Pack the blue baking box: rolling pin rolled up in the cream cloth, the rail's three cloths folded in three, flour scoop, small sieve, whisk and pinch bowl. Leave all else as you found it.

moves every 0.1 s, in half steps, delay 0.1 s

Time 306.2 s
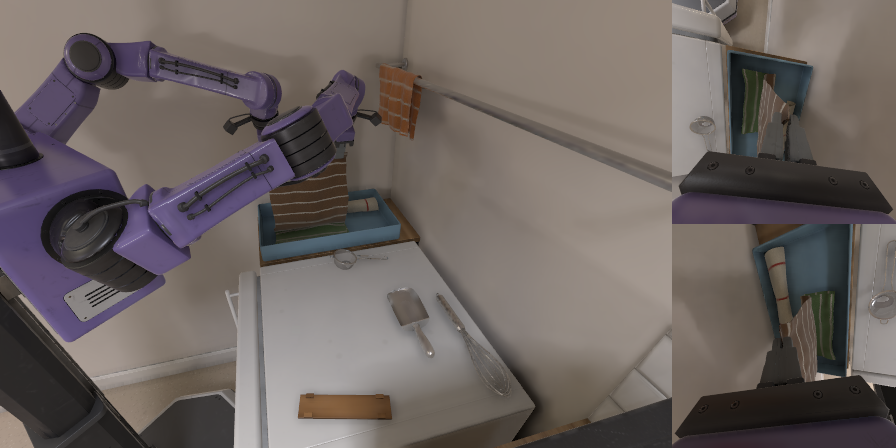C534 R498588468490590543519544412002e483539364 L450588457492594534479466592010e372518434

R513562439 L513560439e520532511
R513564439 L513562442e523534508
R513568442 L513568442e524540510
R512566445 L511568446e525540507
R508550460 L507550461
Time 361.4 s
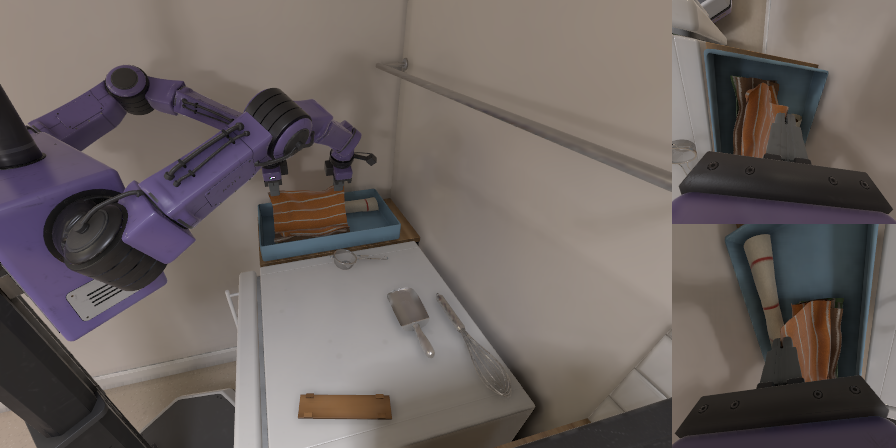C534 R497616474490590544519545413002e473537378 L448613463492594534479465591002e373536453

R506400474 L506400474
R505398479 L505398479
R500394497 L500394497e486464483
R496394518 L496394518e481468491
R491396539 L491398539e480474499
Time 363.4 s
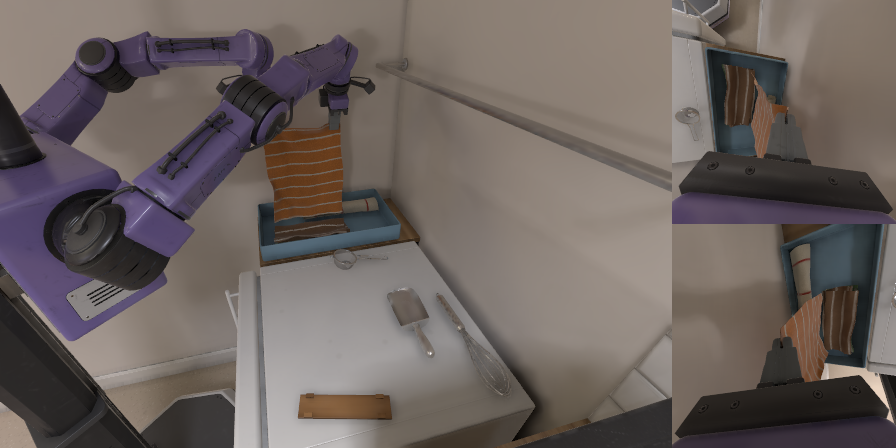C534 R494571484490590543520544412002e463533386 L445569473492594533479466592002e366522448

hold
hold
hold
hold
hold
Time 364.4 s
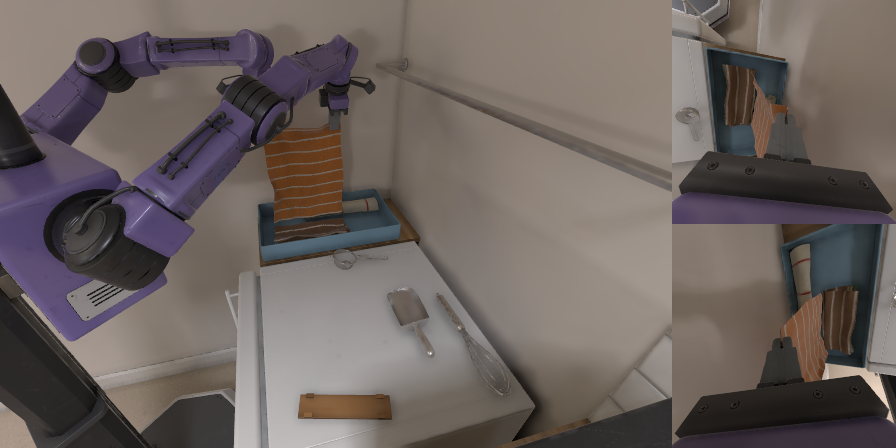C534 R494571484490590543520544412002e463533386 L446569473492594533479466592002e366522448

hold
hold
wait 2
R500502500 L500502500
R500516500 L498518501
R500530500 L497536500500498503500
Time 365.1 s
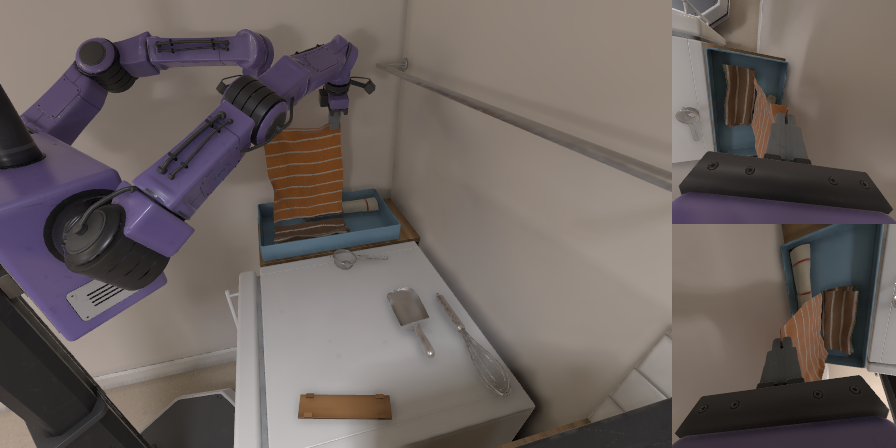C534 R494571484490590543520544412002e463533386 L446569473492594533479466592002e366522448

R503536490 L500542490499498506500
R505534477 L505538477497498507500e516516498
R510530459 L510532459497498507500
R512526445 L512528445499498506500
R512530438 L514532436499498506500
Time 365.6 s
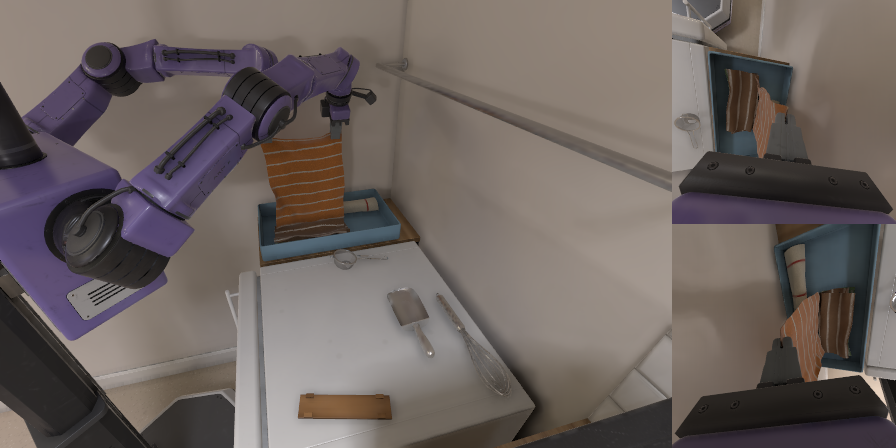C534 R495578481490590543519544412002e465530382 L446576469489594532479466592002e368524448

R513536435 L514536436499498506500
R513546435 L515546435499498506500
R513552435 L515552435498498504500
R514560434 L515560435498498504500
R513562432 L514562434e529522482
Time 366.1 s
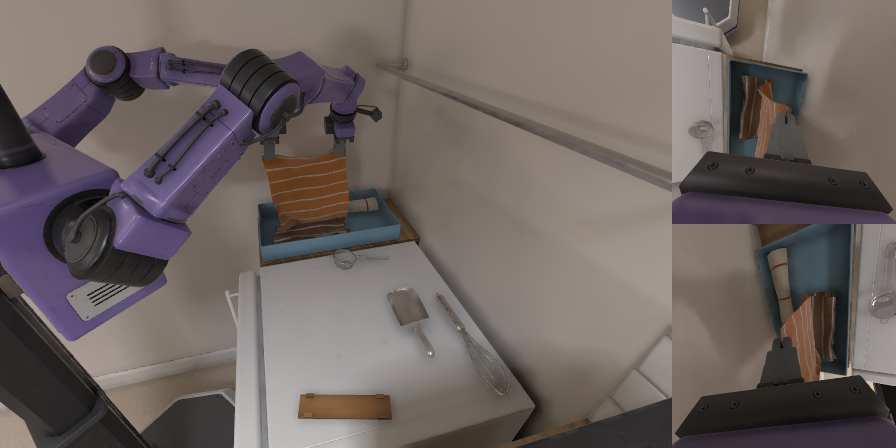C534 R498586468490590543519544413002e470523369 L449584457485594532479466592002e373525443

R514566434e519492455 L514568434e529526482
R514572434 L514572434498500501500e532528482
R514576436 L514576436e532530480
R513576439 L513576439498500501500e531530478
R508556455 L509556454e526526484
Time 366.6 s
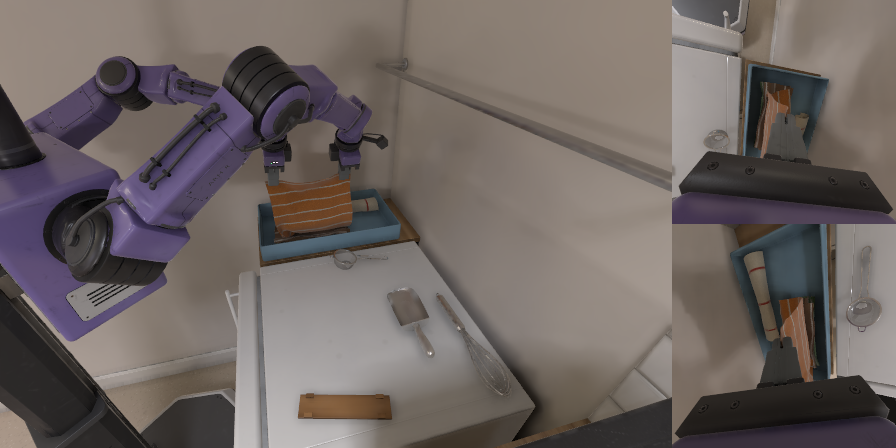C534 R501600455490590543520544413002e475521360 L452598444483594531479466592002e379530439

L506532474
R500512490
hold
hold
L498500501
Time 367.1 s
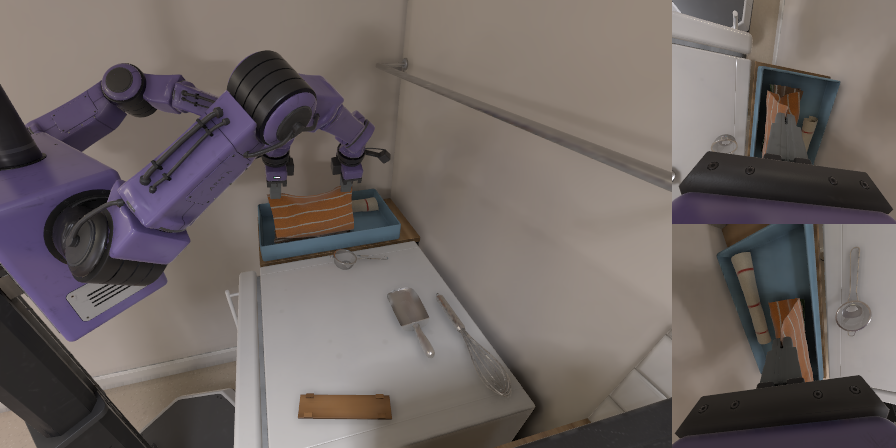C534 R502605451490590543520544412002e477522356 L453604439483594531479466592002e382533437

hold
hold
hold
hold
hold
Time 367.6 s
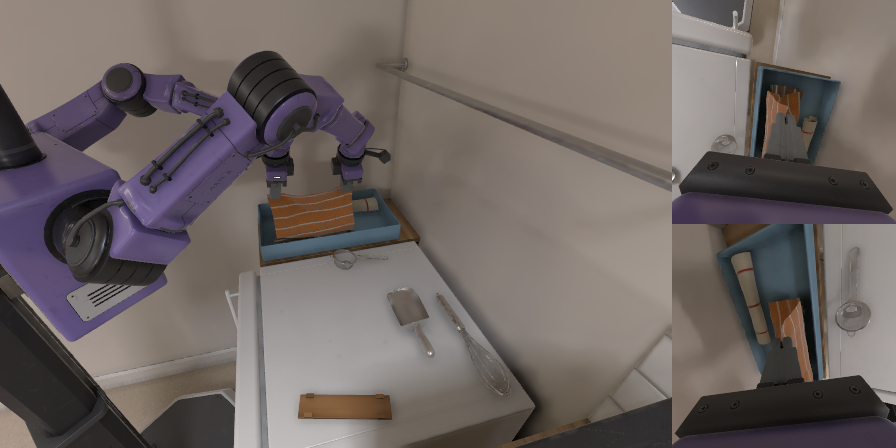C534 R502606450490590543520544412002e477522356 L453604439483594531479466592002e382533437

hold
hold
hold
hold
hold
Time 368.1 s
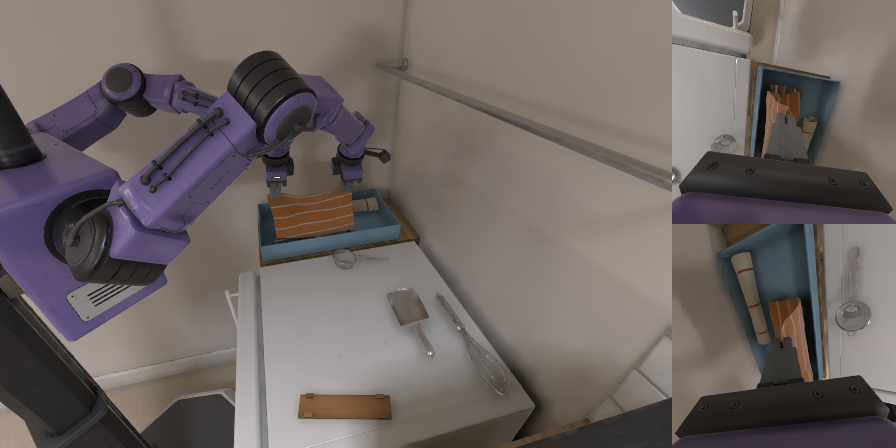C534 R502605450490590543520544412002e477522356 L453604439483594531479466592002e382533437

R491504504 L491488504
R484508509 L483480507
R481516518 L480488517
R481524525 L481506525
R484532536 L484526536501498502500
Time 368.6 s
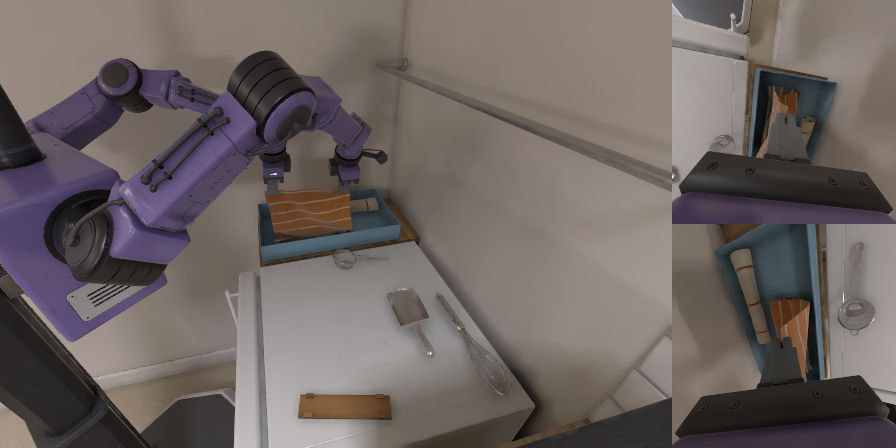C534 R500607452490590543520544412002e477522357 L451602441483594531479466592002e380531439

R487538544 L486540542
R489540550 L487546548
R488540552 L487546554500500500500
R484540558 L486546559e488524538
R485540562 L485546565e486526539
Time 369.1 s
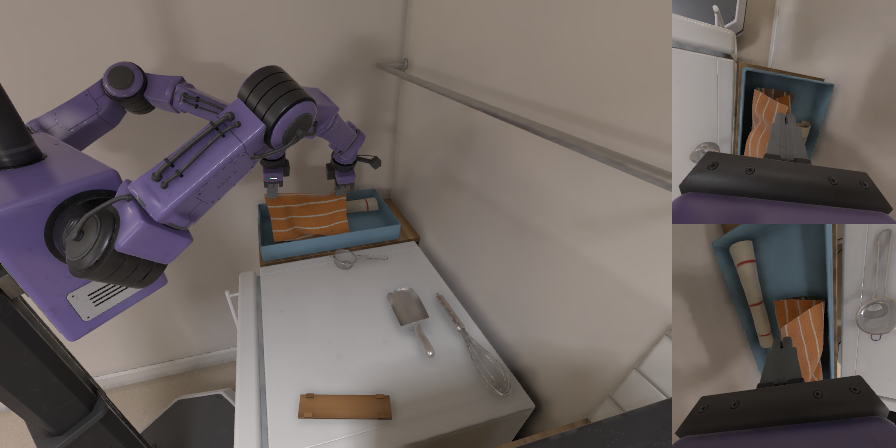C534 R498614461490590543520544412002e476527366 L448610450482593531479466592002e379533443

R485540569 L485546569e484530540
R484540575 L486548574500502497500
R485540579 L485550579
R484540585 L484550585
R483540590 L483552590
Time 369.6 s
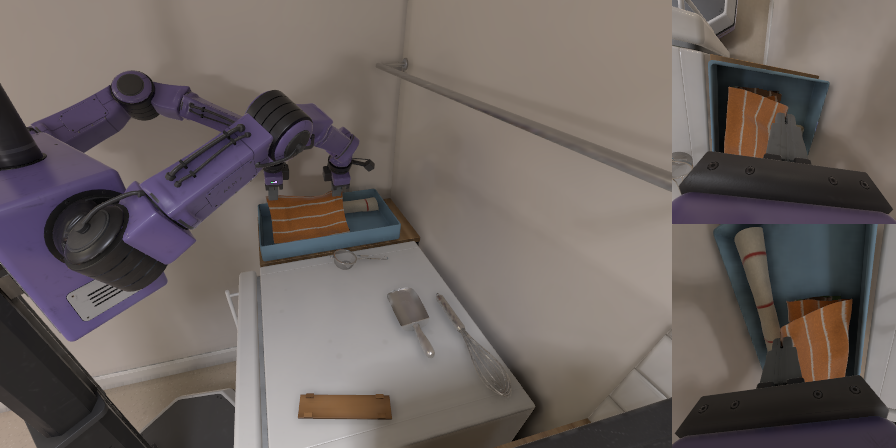C534 R495622475490590543520544412002e473538379 L445619464483594531479466592002e376539451

R483538590 L485550589
R487528568 L489536567
L492520537
hold
hold
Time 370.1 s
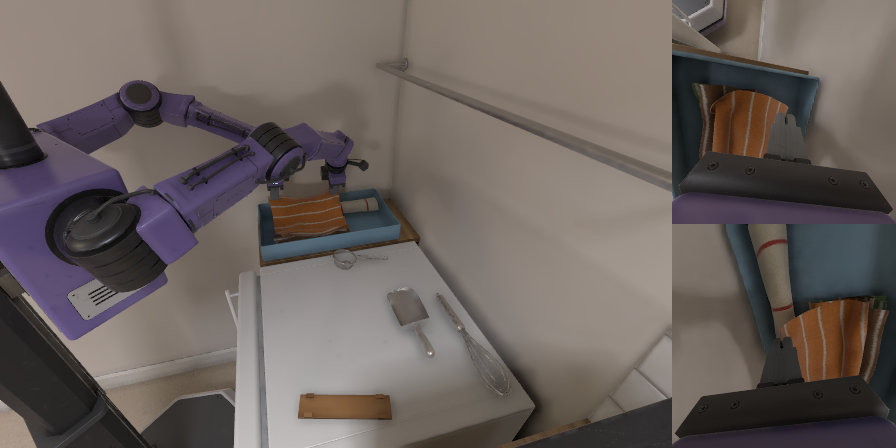C534 R492629489490590543520544412002e467554391 L443627478484594531479466592002e374545456

hold
hold
hold
hold
hold
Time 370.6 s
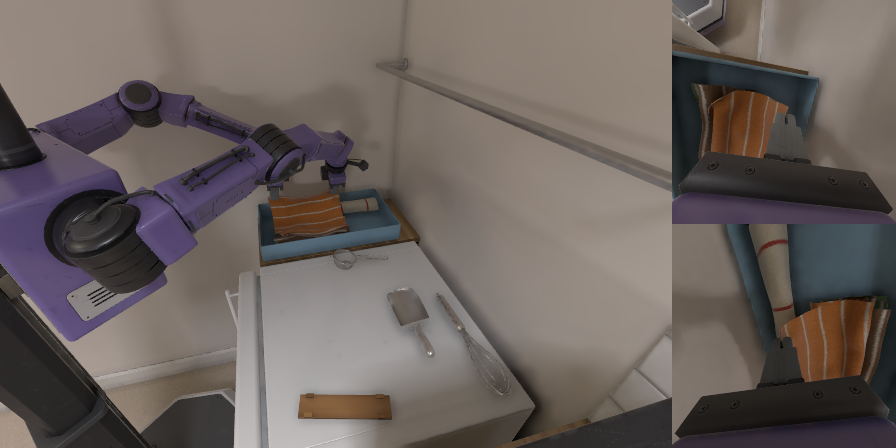C534 R492629489490590543520544412002e466555391 L443627478484594531479466592002e374545456

R499500498
hold
hold
hold
hold
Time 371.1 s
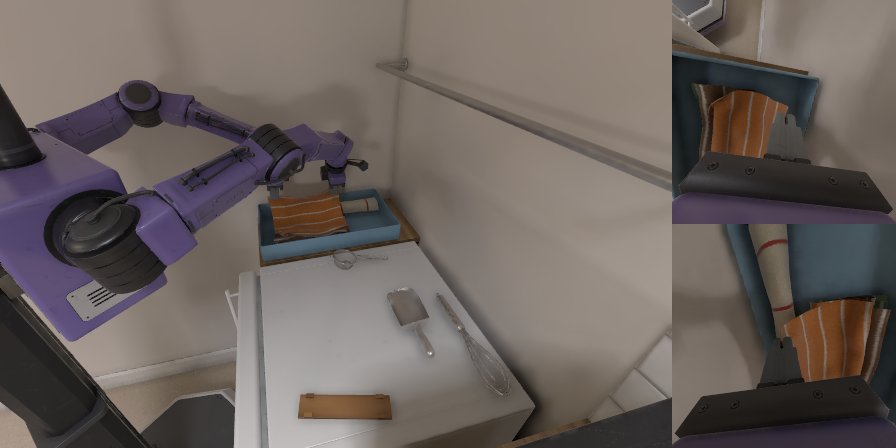C534 R492629489490590543520544412002e466555391 L443627478484594531479466592002e374545456

hold
R503518493 L504520492502500499500
R506536484 L507538485e510522497
R509550474503498500500 L510552476503500498500e515528494
R512550469 L512552469503502498500
R511544463506500501500 L512546462505502497500
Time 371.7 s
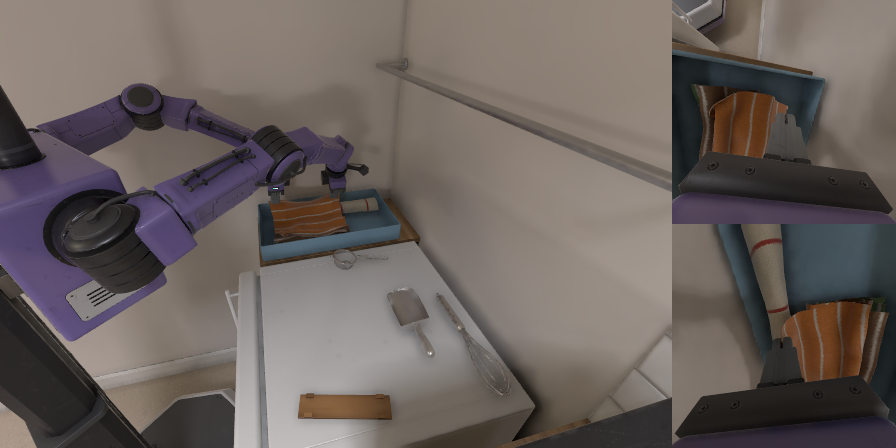C534 R493633487490590543520544413002e468555390 L444631476484593532479465591002e375547456

R511538460 L512540458506502498500
R509532454506500501500 L511536450508502497500
R513530449506500501500 L513534446509502499500
R514528444506500501500 L516530440509502499500
R515526438506500501500 L517526434509502499500
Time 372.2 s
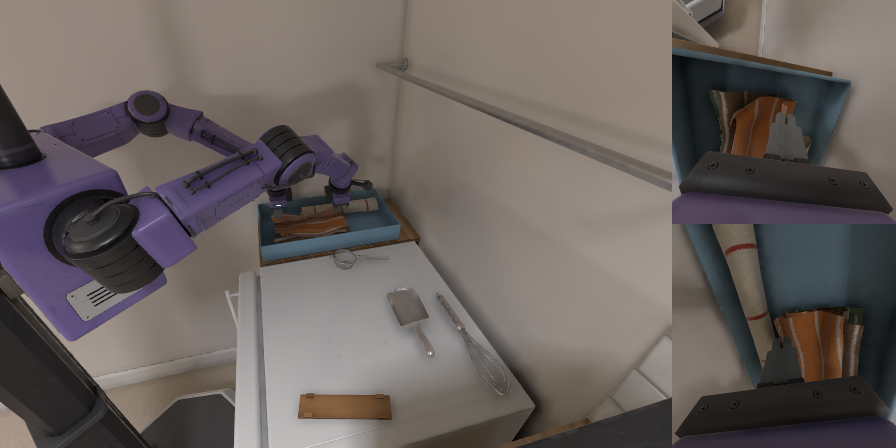C534 R495641479490588546520548414002e474553385 L446640468486592536480461590002e380550452

R516520432506500501500 L517520427e527514466
R516514432507498503500 L517516427506500498500e523524474
R510510449 L512510445504500499500e516524484
L507506468e509516491
R500502490500500500500 Le503508498
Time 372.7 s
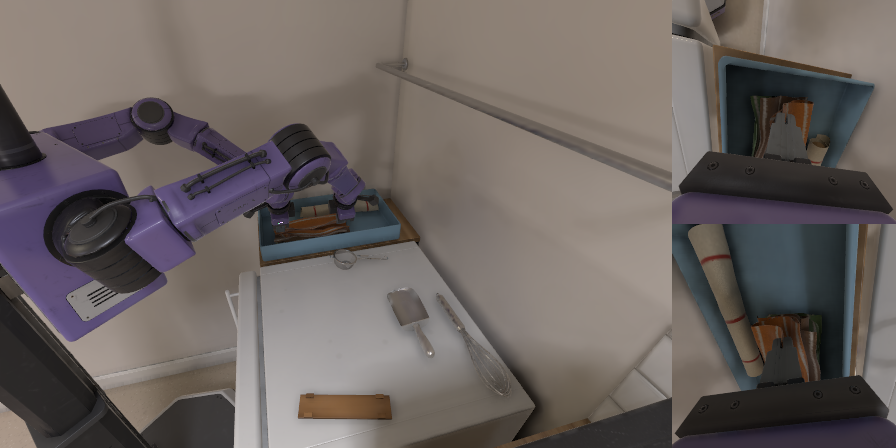C534 R498645467489586550519551416002e481550374 L450644454487590541480457588002e385554445

hold
hold
L500498500
hold
hold
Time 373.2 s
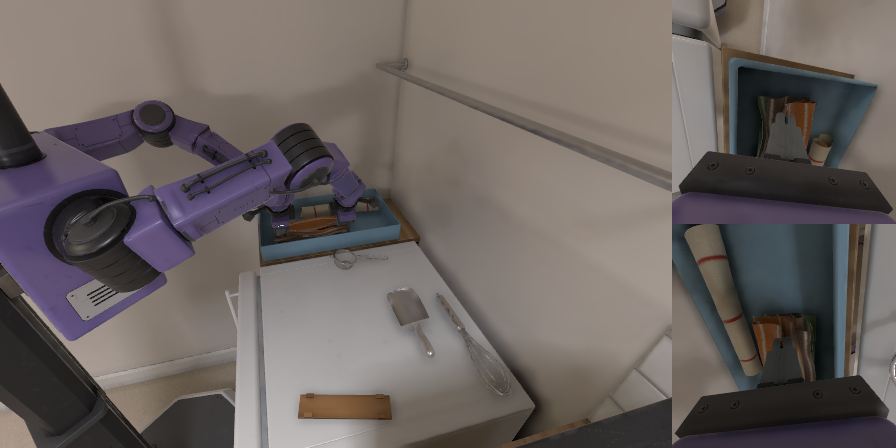C534 R498645466489586550519551416002e482549373 L450644453487590542480457588002e385555445

R502500499
R502500499
hold
hold
R500498497500500500510 L500500500500500500510
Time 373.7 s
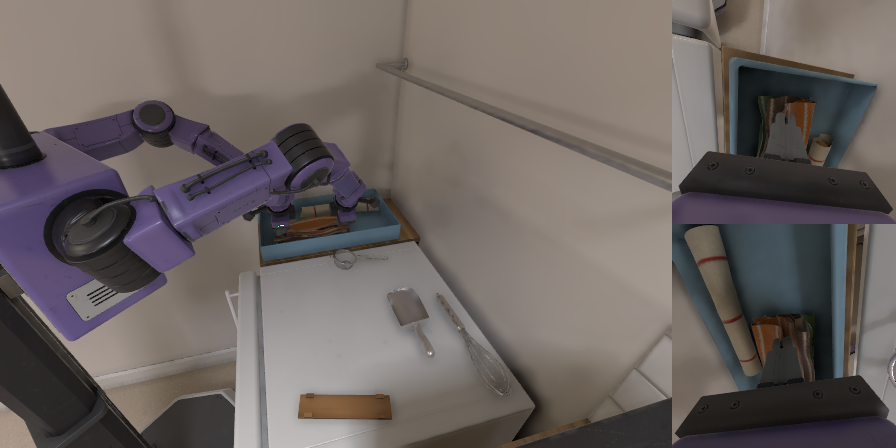C534 R499645465489586550519551416002e482549373 L450644453487590542480457588002e385555445

R500498497500500500514 L500498500500500500514e499508506
hold
R499498498 L499496498
R500498500
hold
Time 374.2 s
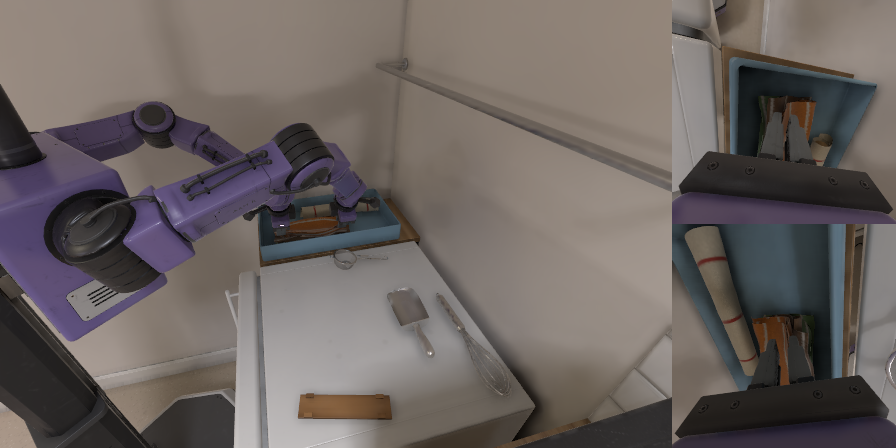C534 R499645465489586550519551416016e482549373 L450644453487590541480457588016e385555446

R500498500
R499496498500500500503 L502498499
R500484490 L501484492
R503470480 L506470484500500500504
R506458474 L505458477
R505454469500500500503 L508452473500500500503
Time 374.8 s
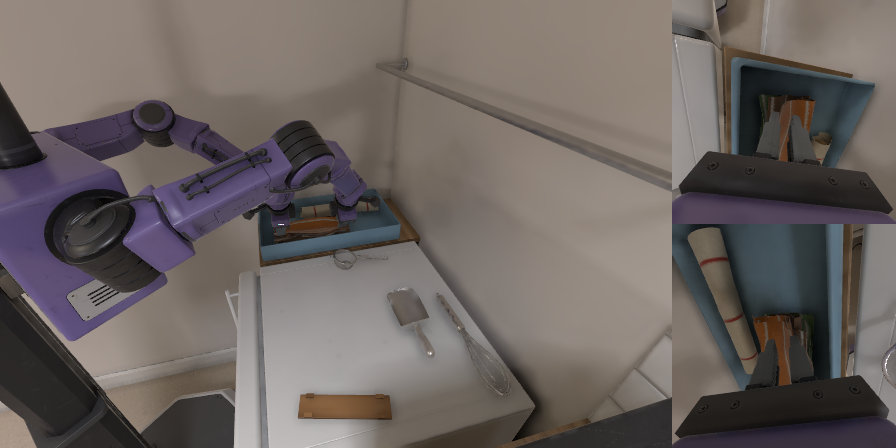C534 R499643464489586550519551416019e482547372 L450642452487590542480457588019e385554445

R507452468 L508450473
R506452471500500500503 L507450475500500500503e499474491
R504452478497502500500 L500452483499502498500e490470503
R500450486494504499504 L494452492496504498504e480470517
R497450490493504500500 L488452501492506496500
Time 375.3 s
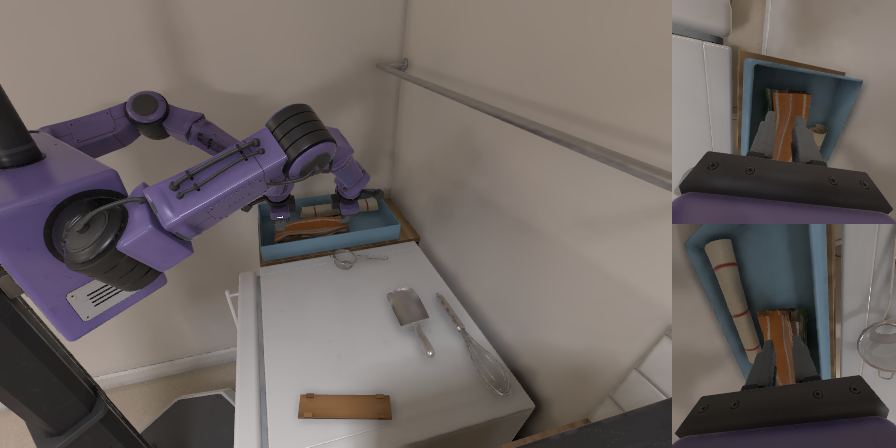C534 R500634458489586550519552416025e483539365 L452632447487590542480457588025e385548444

R495448493492506499504 L486452505492508496503
R495450493492506499500 L486452505491508494500
R495450493492506499503 L485454503492508496504
R495450493492506499500 L485454503490508497500
R495452493492506499500 L485456503490506497500
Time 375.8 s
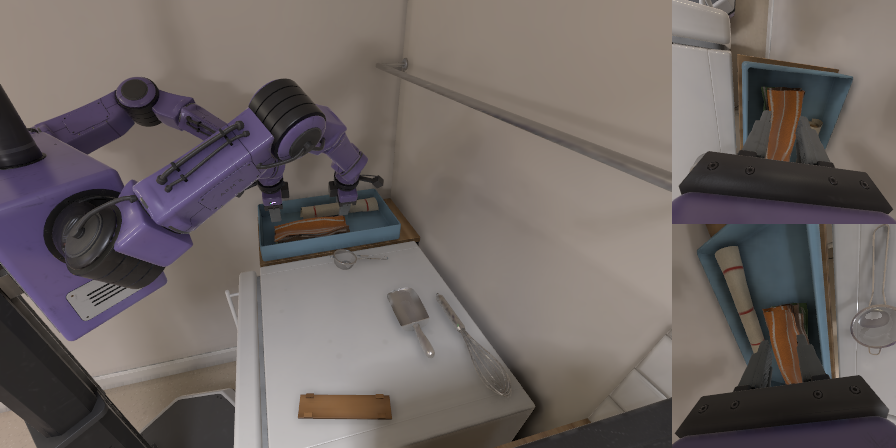C534 R500624456492588546516547413036e479531364 L449623447492592537483462591036e379541449

R497464495 L491468504493504497500
hold
L498492501
L500498500
hold
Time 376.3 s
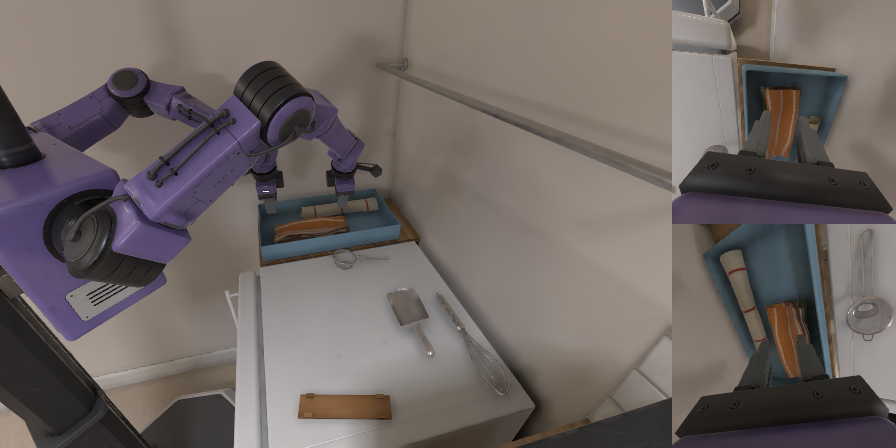C534 R499617456493590543514544411036e476526364 L447617448495594534485466593036e375537452

hold
hold
hold
R498498501
L498502501
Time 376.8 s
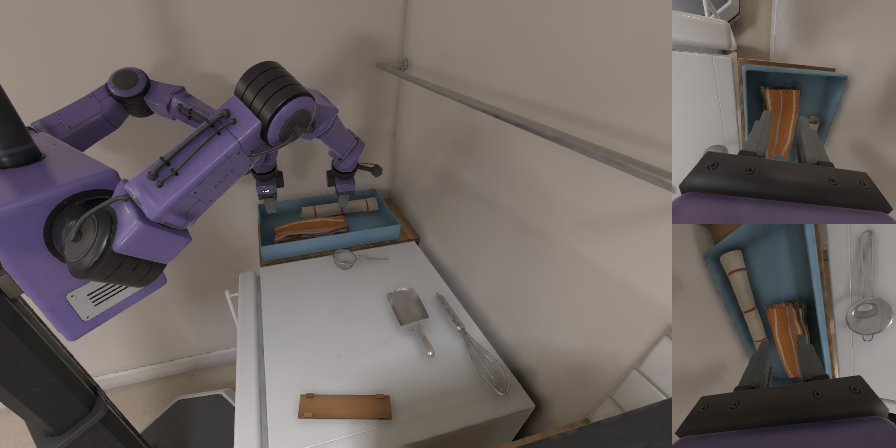C534 R499617456493590543514544411036e476526364 L448617448495594534485466593036e375537452

hold
hold
hold
R511496477497512502500 L497488495499500496500e489494508
R525492453492524503500 L493476490500500493500e481484511
R536490433491534504500 L489466488499500488500e475476513
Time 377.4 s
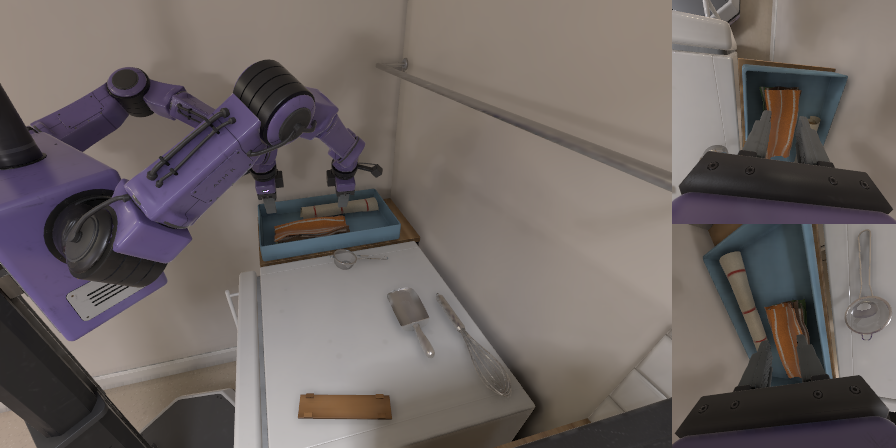C534 R500617454494590543511543410036e476525364 L447617448495594534485466593036e374537452

R538488426488538504500 L487462485501500487500e473470510
R539490423488538504500 L487462485499500488500e471470508
R541492422486538505503 L487464485499500488500e471472508
R541496422486538505500 L488464486499500488500e471474508
R541498420486540505500 L488464486499500488500
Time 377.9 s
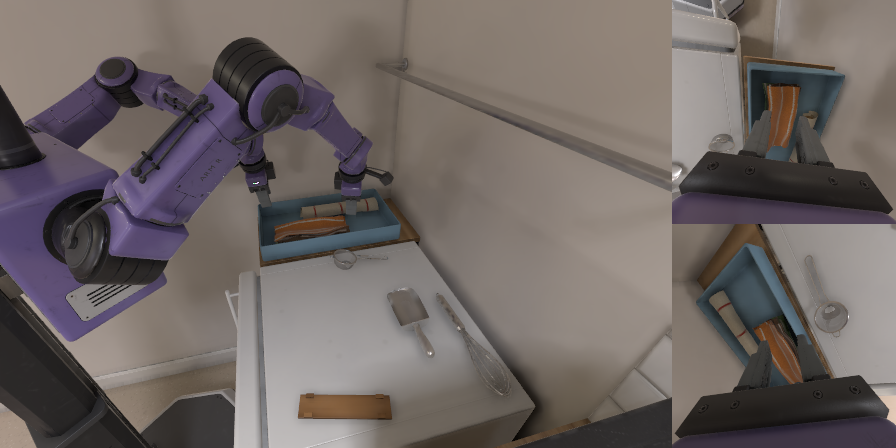C534 R508615440501593536487536408039e473519359 L445609445503594533482468593036e369532454

R541496420488540504500e477472489 L488462486499498488500
R540496418488540504500 L488462486499498488500
R538498419486538505500 L488462486501500487500
R540500418486538505500 L488464486501500487500
R540500418486538505500 L488464486499500488500
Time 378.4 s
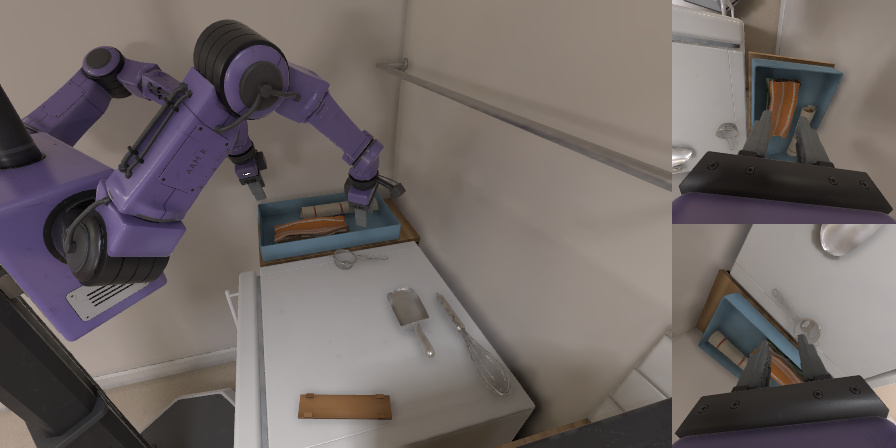C534 R516614424507596527461528412039e469513355 L442602442511594533479469593036e363526455

R540500418488538504503 L488464486499498488500
R539502416490540507500 L488462486499498488500e470482506
R537504417491540509500 L488462486499500488500
R538510415493540510500 L490462485499500488500
R538518415494540509500 L490462485499500488500
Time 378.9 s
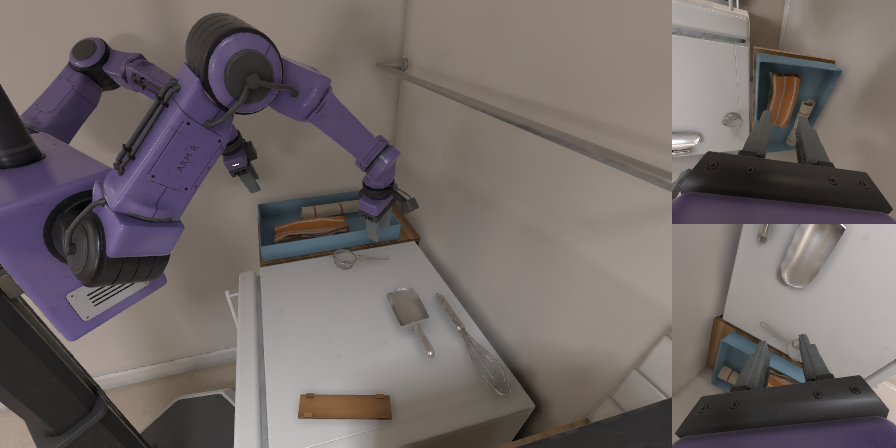C534 R523615407508598518438519424042e468511353 L440595439519592533476472593036e357522456

R538524415495540511500 L490462485499500488500
R538528415495540511500 L488464486499500488500
R538532415495540511500 L490474490499500491500
R535538414494540509503
R535544414494540509500
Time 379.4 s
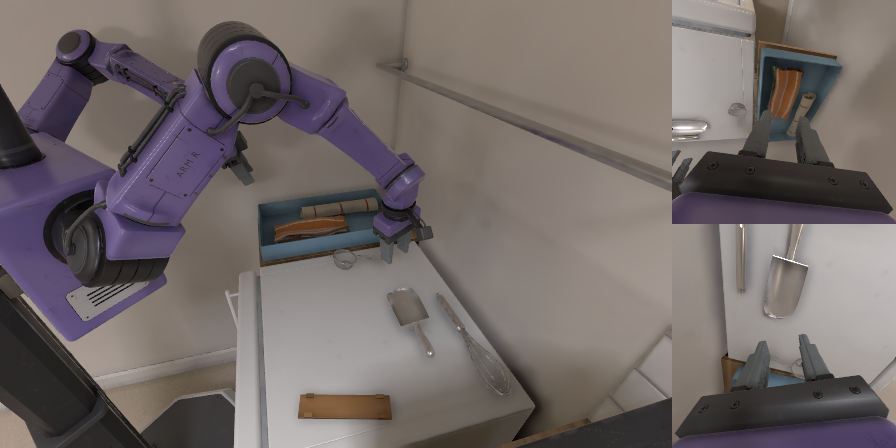C534 R531620390505599513418512444042e471513349 L438588437526591533474474593036e351518456

R536548413494540509500
R538550412495540511500
R537552410495540511500e535538490
R537554410495540511500
R533554415494538509500
